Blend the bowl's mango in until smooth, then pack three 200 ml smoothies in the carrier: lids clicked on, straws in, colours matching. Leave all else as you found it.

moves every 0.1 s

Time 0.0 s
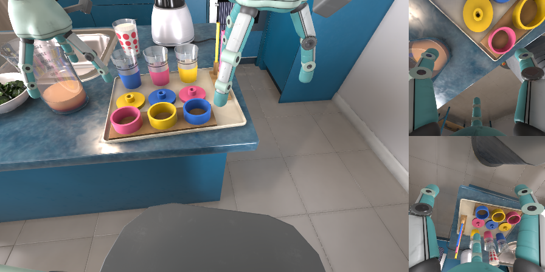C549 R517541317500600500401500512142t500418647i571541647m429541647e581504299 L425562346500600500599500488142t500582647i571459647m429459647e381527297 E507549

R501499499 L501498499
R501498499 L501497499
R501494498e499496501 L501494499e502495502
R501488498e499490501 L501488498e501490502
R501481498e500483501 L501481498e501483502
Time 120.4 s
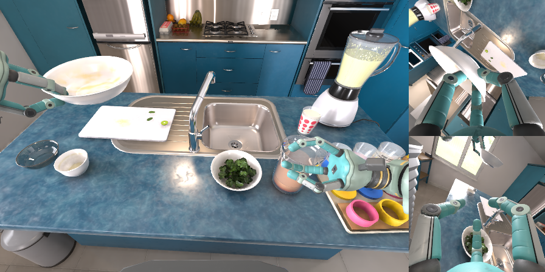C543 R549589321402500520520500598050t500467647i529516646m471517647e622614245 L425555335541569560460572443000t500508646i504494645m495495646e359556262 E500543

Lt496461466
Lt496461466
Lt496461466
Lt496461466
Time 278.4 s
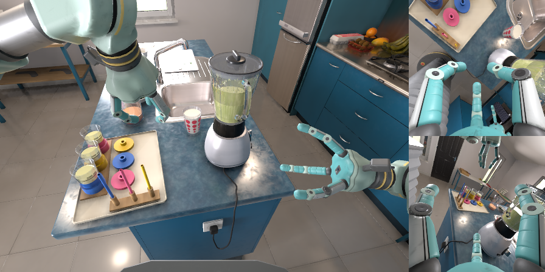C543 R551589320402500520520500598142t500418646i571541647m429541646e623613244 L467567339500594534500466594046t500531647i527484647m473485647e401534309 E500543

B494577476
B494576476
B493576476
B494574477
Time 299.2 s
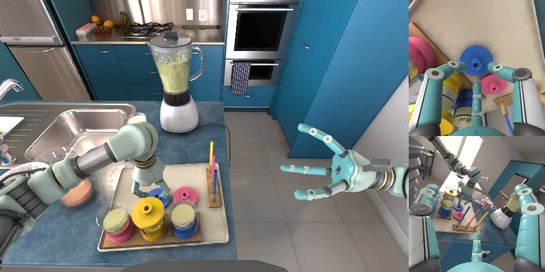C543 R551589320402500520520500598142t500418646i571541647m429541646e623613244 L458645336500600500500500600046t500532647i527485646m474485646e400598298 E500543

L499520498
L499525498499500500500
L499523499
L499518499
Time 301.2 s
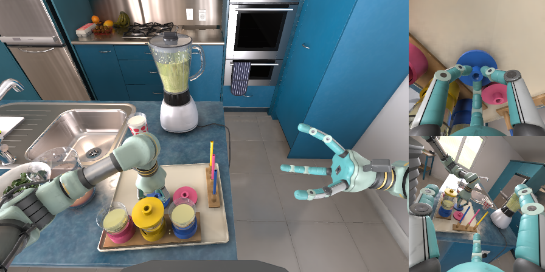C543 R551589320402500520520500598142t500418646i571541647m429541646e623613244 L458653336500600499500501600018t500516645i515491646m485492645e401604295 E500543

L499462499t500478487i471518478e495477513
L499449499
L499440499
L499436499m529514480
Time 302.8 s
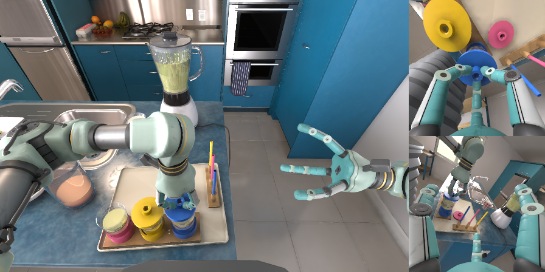C543 R551589320402499520520500598142t500418646i571541647m429541646e623613244 L483620313500600500500500600018t500516645i515491646m485492645e414574316 E500543

Li470518477m529513479
hold
hold
hold
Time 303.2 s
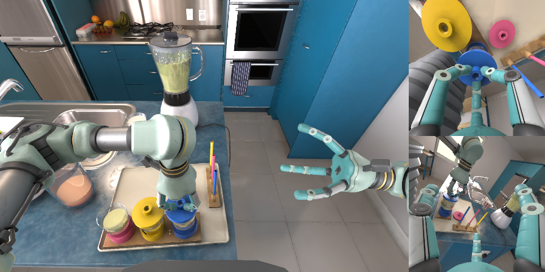C543 R551589320402500520520500598142t500418646i571541647m429541646e623613244 L484621313500600499500501600018t500516645i516492646m486491645e415574315 E500543

L500501499501501500500
L500505499
L500509499
L500513499
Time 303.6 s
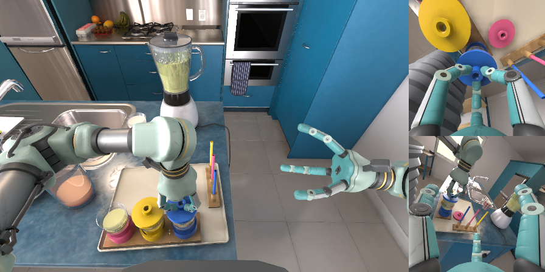C543 R551589320402500520520500598142t500418646i571541647m429541646e623613244 L484623313500600500501500600018t500516645i516492646m486491645e415576315 E500543

L499515499e501519495
L499516499e501519495
L499516498e501520494
L499514498e500517495
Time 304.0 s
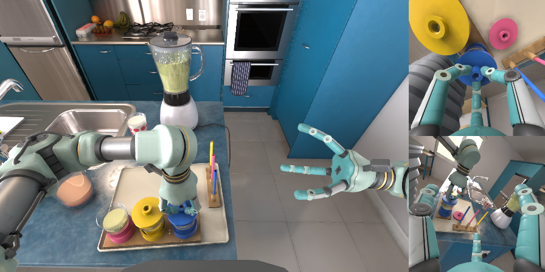C543 R551589320402500520520500598142t500418646i571541647m429541646e623613244 L484627313500600500501500600017t500516645i516492645m486491644e415580314 E500543

L499516498e500518494
L499517499t500478487i470517478m527516480e500518494
Le500517494
L499512498
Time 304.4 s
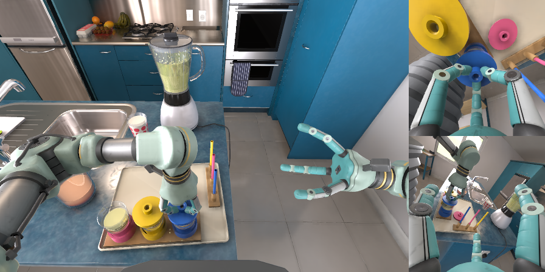C543 R551589321402500520520500598142t500418646i571541647m429541646e623613245 L484628314500600501501499600017t500516644i516491644m486491644e415582315 E500543

L499507498
L499498498
L499489498
L499484498
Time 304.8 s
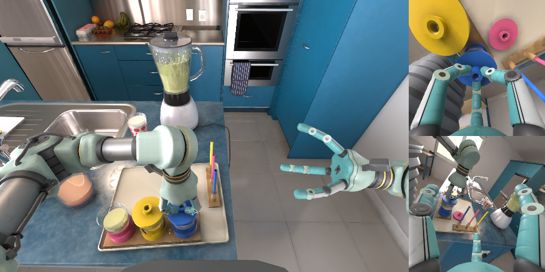C543 R551589321402499520520500598142t500418646i571541647m429541646e623613245 L484627313500600500501500600017t500516644i516491645m486492644e415581314 E500543

L499481498
L499483497
hold
L499493498
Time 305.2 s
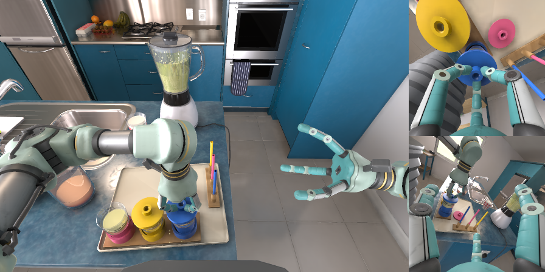C543 R551589320402500520520500598142t500418646i571541647m429541646e623613244 L484623312500600500501500600018t500516645i516491645m486492644e415576315 E500543

hold
hold
hold
hold
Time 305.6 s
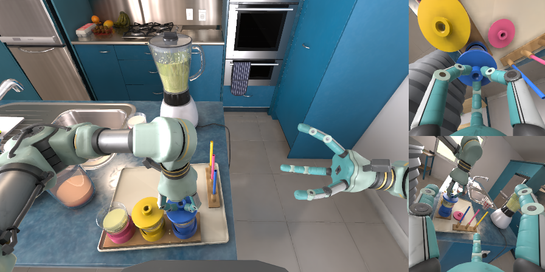C543 R551589320402500520520500598142t500418646i571541647m429541646e623613244 L484622313500600500501500600018t500516645i516491645m486492644e415576315 E500543

hold
L498498498
hold
hold
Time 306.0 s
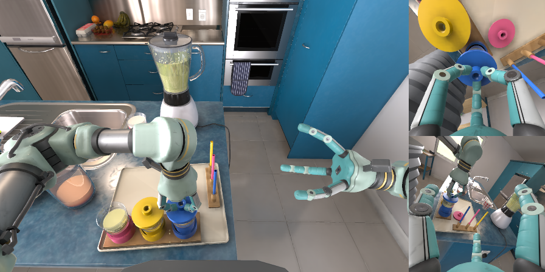C543 R551589320402500520520500598142t500418646i571541647m429541646e623613244 L484622312500600500501500600018t500516645i516491645m486492644e415575315 E500543

hold
hold
L499501499
L499504498
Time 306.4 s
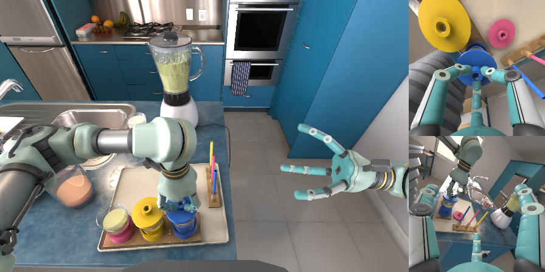C543 R551589320402500520520500598142t500418646i571541647m429541646e623613244 L484622312500600500501500600018t500516645i516491645m486492644e415576315 E500543

L499508498
L499510498
L499511499
L499509499
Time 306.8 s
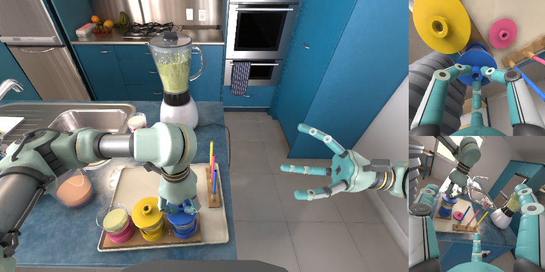C543 R551589320402500520520500598142t500418646i571541647m429541646e623613244 L484626312500600500501500600018t500516645i516491645m486492644e415579314 E500543

hold
L499502499
hold
hold
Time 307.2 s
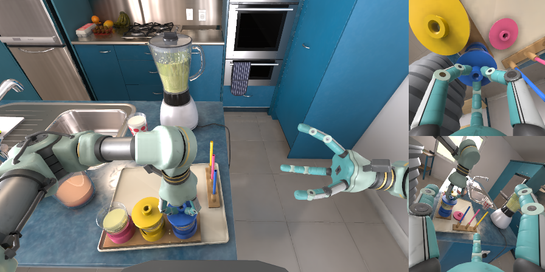C543 R551589320402500520520500598142t500418646i571541647m429541646e623613244 L484627313500600500501500600018t500516645i516491645m486492644e415580314 E500543

hold
L498500499t500488494i484509491m515508492
Lt500499500i499500500m501500500
Lt500502500i501499500m499499500
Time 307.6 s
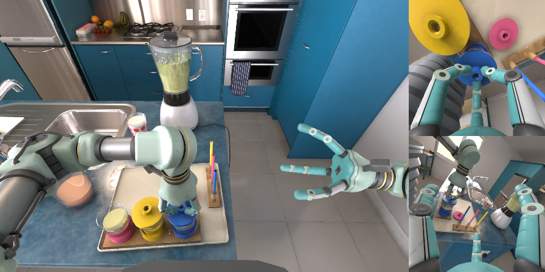C543 R551589320402500520520500598142t500418646i571541647m429541646e623613244 L484627313500600500501500600019t500517645i516491645m485491645e415580314 E500543

Lt500502500i502499500m498499500
Lt500503500i503499500m498499500
Lt500509500i507496500m493496500
Lt500513501i510494501m490494501
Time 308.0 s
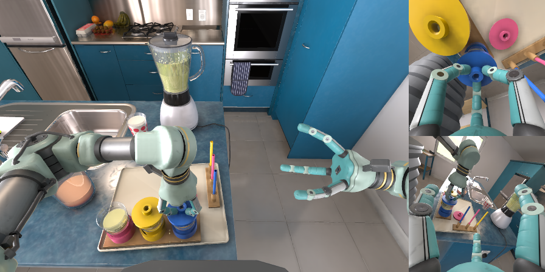C543 R551589320402500520520500598142t500418646i571541647m429541646e623613244 L484627313500600500501500600024t500519645i518490645m483490645e415580314 E500543

Lt500514501i511493501m488493501
Lt500511502i510494502m489494502
Lt500508501i508495501m491495501
L499497499t500499500i499500500m501501500e501503500
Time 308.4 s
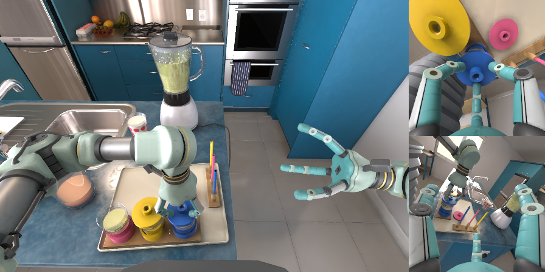C543 R551589320402500520520500598142t500418646i571541647m429541646e623613244 L484627313500600500501500600049t500533646i528484646m472484646e415580314 E500543

L499491498t500487496i484509495m516509495
L499480500t500473490i468518484m532518484
L499465502t500465481i459524470m541523470
L498460513t500509504i512493505m488493505
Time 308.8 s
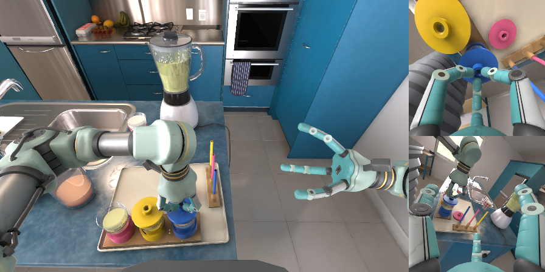C543 R551589320402500520520500598142t500418646i571541647m429541646e623613244 L484623313500600500501500600014t500518641i512494640m488494640e415576315 E500543

L497464531t500516506i519489508m482488508
L495476550t500518507i522486509m479485509e500489502
L494492564t500508502i511494503m490493503e504507500
L494513561t500500499i501499500m499500500
